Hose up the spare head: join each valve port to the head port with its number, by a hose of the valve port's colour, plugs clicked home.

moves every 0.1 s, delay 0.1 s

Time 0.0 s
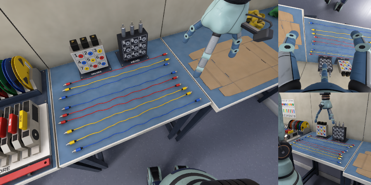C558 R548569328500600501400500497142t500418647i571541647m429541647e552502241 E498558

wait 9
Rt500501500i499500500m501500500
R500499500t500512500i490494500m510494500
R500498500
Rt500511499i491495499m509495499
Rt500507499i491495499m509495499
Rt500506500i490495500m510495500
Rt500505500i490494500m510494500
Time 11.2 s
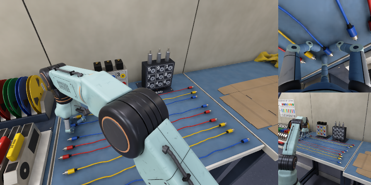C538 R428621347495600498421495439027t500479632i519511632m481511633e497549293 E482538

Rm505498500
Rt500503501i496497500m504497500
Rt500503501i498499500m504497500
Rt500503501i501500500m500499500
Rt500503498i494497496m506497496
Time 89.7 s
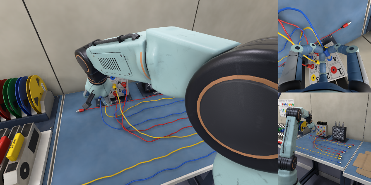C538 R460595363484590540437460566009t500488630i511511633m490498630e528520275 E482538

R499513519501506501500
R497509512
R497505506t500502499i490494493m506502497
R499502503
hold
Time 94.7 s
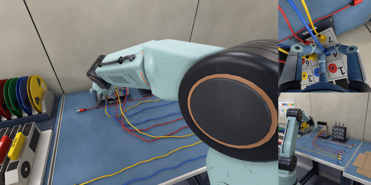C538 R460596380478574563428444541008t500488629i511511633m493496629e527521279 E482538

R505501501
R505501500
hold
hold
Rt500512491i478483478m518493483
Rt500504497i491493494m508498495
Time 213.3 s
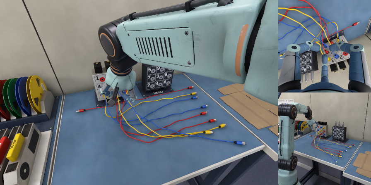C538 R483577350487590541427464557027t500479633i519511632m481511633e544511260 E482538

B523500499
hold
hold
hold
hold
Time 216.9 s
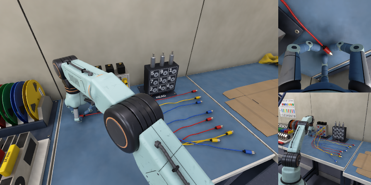C538 R433621360495600498422495438027t500479633i519511632m481511633e497558299 E482538

R500502500
Rt500500499i497498499m504498498
Rt500503498i493496496m508495495
Rt500507496i488493493m513492492
Rt500515492i481489486m519489485
Rt500520487i476486478m524487478
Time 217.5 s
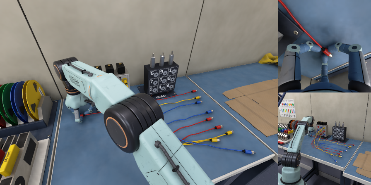C538 R433622360495600499422495438015t500483629i514507629m487506629e497558299 E482538

Rt500517489i476487479m524489479
Rt500516490i476485479
Rt500515491i478483481m522495483
Ri479481480m523495482
Rt500512493i483482484m520497486
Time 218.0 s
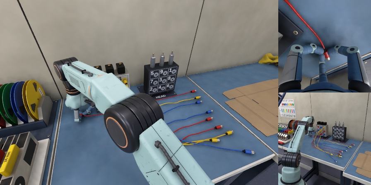C538 R433622360495600498422495438007t500490628i507512629m490497627e497558299 E482538

Rt500509494i487484487m517500489
hold
R500498500t500508494i488485487m516500489
R500489500t500505497i492487492m512503494
R501479499500501501500t500503498i495489494m509504496
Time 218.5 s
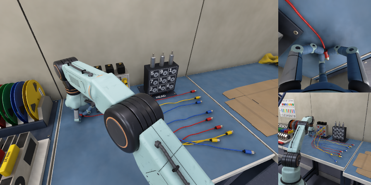C538 R433621360495600499422495438008t500489629i507512630m490496628e497558299 E482538

R507471492501507502500t500502499i496490495m507505498
R514466484501513503500t500501500i497491496m506506499
R520463477502519505500i496492496m505506499
R525465473503523506500t500500499i496494496m504506499
R528466471503525506500t500501499m504505499
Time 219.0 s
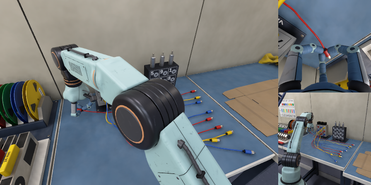C538 R438606354490599502412492453009t500488630i510511631m490498629e506541292 E482538

R527467472503526506500t500503499i494492496m507504498
R525470477503526506500
R523473482503526507500
R521478489503526507500t500503499i492491495m507503498
R519483495502526506500
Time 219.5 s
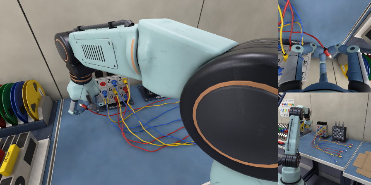C538 R452588341481597516402481500009t500489630i512511632m490499630e528519272 E482538

R516488503502526506500
R514491509503526506500
R512496515503527506500
R510500520503526506500
R509503525504526507500
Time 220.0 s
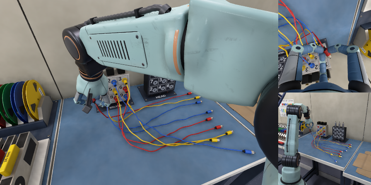C538 R461582345481593532420466549009t500489631i511511633m490499630e536514265 E482538

R507505526504525507500
R503509527503520505500
R499512527502513503500
R497512522501507501500
R496509514
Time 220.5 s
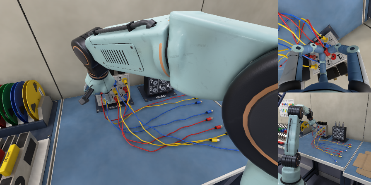C538 R463586360486589543445457572009t500489631i511511633m490499630e531518271 E482538

R498506508
R499503504
hold
hold
hold
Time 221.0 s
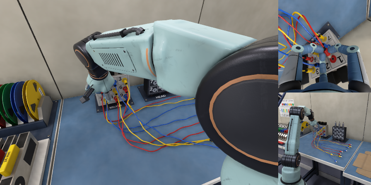C538 R463588363487589543446457572009t500489631i511511633m490499630e530519273 E482538

hold
R500500500500500501500
hold
hold
hold
R498500505501501501500
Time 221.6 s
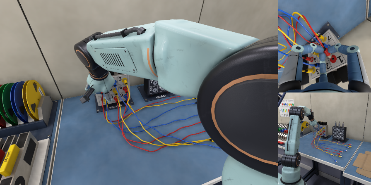C538 R463588363486589543446456572009t500489631i511511633m490499630e530518273 E482538

R496500510501503502500
R496500510
R498500508
R500499504503499500500
R501496502505497499500
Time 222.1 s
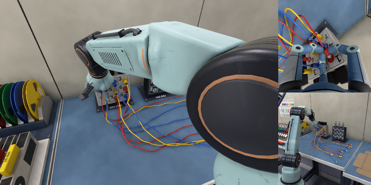C538 R461588367486589544449455573009t500488631i512510633m490498630e528520275 E482538

R502495501506495498500
R502496501507495498500
R502496501508494499500
R502495501508493498500
R503495501509493498500
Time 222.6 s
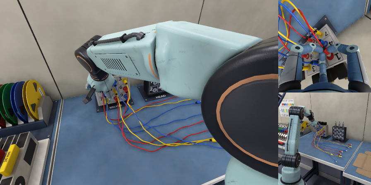C538 R462587367484583553442448563010t500487632i512509633m490498631e531518272 E482538

R502495501509493498500
R502495502510493498500
R502495502510493498500
hold
hold
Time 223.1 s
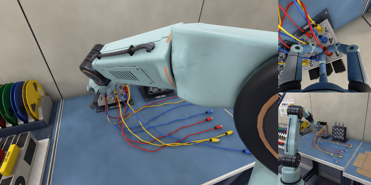C538 R463585367479574564432442546010t500487631i513509633m490498631e535515267 E482538

R500499502501500500500
hold
hold
R501498502t500507497i488492491m510502494
R502498503t500514492i479487482m518497486
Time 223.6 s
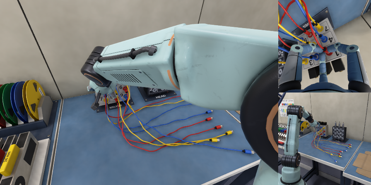C538 R463585367479573565432441544010t500487631i513509634m490498631e536515267 E482538

R502498504t500520485i471483470m526493475
R502499504t500521483i470482467m526493474
R502499504500500500500t500519484m525494476
Rt500517486
Rt500517487i472479468
